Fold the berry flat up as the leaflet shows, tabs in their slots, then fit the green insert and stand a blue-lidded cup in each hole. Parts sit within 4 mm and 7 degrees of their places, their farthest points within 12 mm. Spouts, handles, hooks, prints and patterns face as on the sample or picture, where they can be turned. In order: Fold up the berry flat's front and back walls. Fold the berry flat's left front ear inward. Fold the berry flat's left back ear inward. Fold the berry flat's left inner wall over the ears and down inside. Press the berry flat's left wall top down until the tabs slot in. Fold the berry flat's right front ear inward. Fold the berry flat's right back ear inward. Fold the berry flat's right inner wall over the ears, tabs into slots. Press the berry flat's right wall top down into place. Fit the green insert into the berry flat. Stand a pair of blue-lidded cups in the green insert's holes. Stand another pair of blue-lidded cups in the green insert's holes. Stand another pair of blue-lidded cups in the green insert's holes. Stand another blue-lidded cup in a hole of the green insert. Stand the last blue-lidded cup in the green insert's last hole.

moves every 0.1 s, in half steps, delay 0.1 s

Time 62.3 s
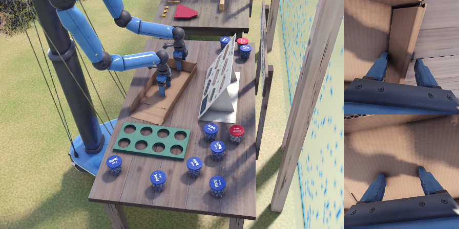C545 R470824622500600500538500592075e399744592 L494822674504600508542492591061e417742686

L503504502502500501460
hold
L502502501500500500500
L503500502500500500460
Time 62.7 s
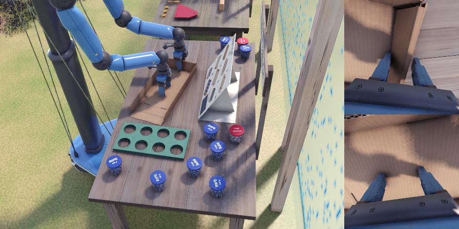C545 R470824622500600500538500592075e399744592 L494822674503600508542492590041e417742685

hold
hold
L504502505501500498500
L503504500496500502500
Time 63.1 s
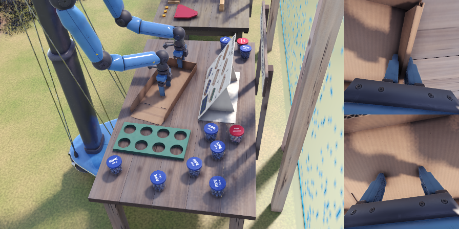C545 R470824622500600500538500592075e399744592 L494822674502600505542494591015e418742686

L501502496491500506500
L501504496492500504500
L501506498500500500500
L502510501515500494504
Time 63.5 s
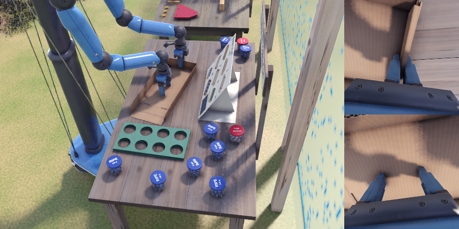C545 R470824622500600500538500592075e399744592 L494822674500600500542500591013e419742687

L503516502526500489505
L503520502531500485500
L503522502530500487504
L502516501520500490490
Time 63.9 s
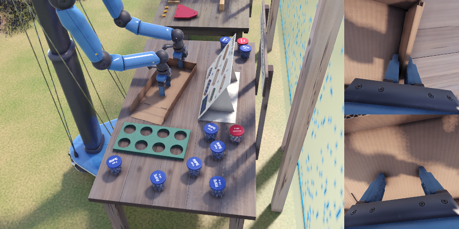C545 R470824622501600500538500592075e399744592 L495822675508598517541481589018e417742685

L500510500511500496521
L500508500
hold
hold
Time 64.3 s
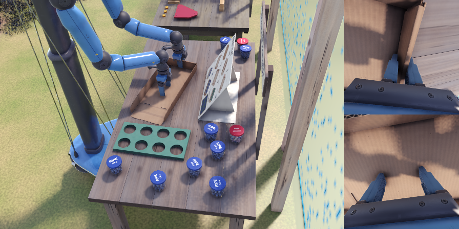C545 R470824622500600500538500592075e399744592 L495822675510597521541476588024e416743684

hold
L502502497
L502498497499500502500
L501480496489500504500
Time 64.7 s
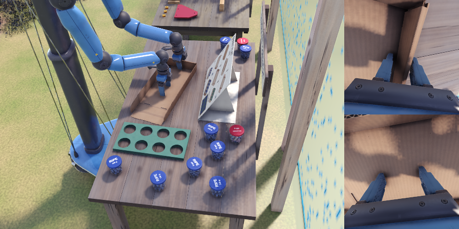C545 R470824622500600500538500592075e399744592 L495823675511597523541474588040e416743683

L500456493481500509500
L491442481473500513500
L485442469471500516500
L488476469479500512500
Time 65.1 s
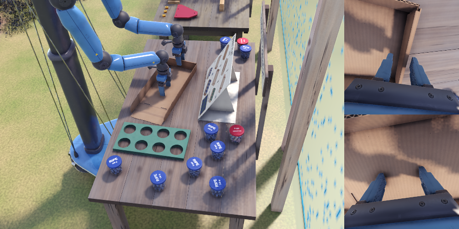C545 R470824622500600500538500592075e399744592 L493812672504600507542492590040e414743685

L492514474491500506500
L495528486
L498530493
L499532494
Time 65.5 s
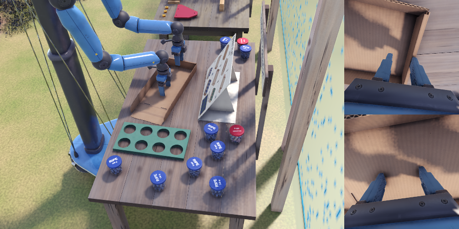C545 R470824622501600500538500592075e399744592 L492811669501600502542498591041e415743686

L499530494495500504500
L499530494
hold
hold
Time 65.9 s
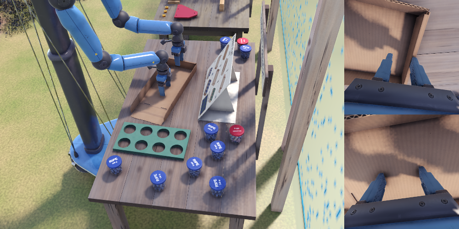C545 R470824622501600500538500592075e399744592 L492812669501600503542497591042e415743685

hold
hold
R494490498 L499516494
R492460497500500503496 L498502493
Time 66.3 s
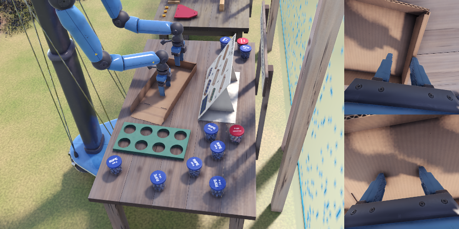C545 R469824622500600500538500592076e399744592 L492812668501600503542497591042e415743685

R492424494502500501500 L496482489
R474410488502500504482 L494466485496500502509
R445422477502500504500 L486466475
R420446463502502507466 L479478465498500499516
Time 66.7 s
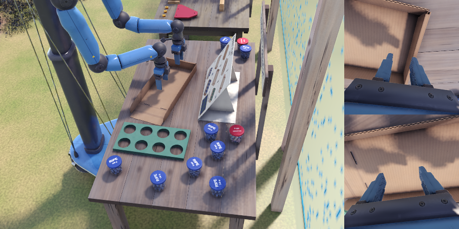C545 R466808620498600501538500592072e393745590 L491807665500600500542500591040e414743685

R406472455503502510500 L477492458
R403494453504502511475 L476504455500500500508
R403508453504502511500 L479512455
R403512453504502511482 L479514455499500502507
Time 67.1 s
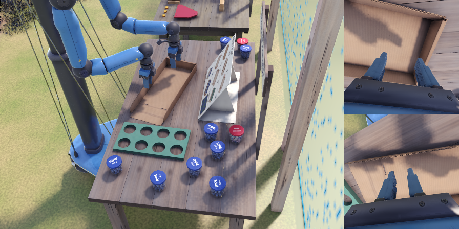C545 R445804610492600504540500592025e377747583 L486806656500600500542500591064e411744684

R403514453504502511500 L479512455
R406514455503504510488 L478512456500500500505
R420510463503502510500 L480510463
R440508473502500507500 L486508472
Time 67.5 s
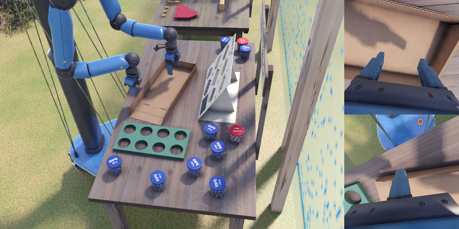C545 R425806599485599507542500591000e357744579 L482808646500600500542500591076e410744681

R469506485 L494504485
R491502496
R500500500
hold
